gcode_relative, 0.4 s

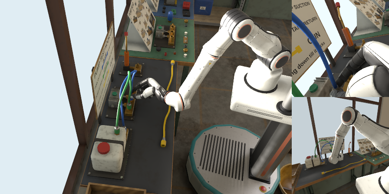R 684 234 81, 83 20 -52, 28 -96 7, 1, tips 23 50 176, 23 81 178, 10 63 89, -15 61 79, -31 60 72. Camera 352 1202 1115, 18 -67 -72, -95 -30 4

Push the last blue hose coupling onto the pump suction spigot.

G91 G1 X0.1 Y1.4 Z5.3 A0.0 B0.0 C0.0 S0.4
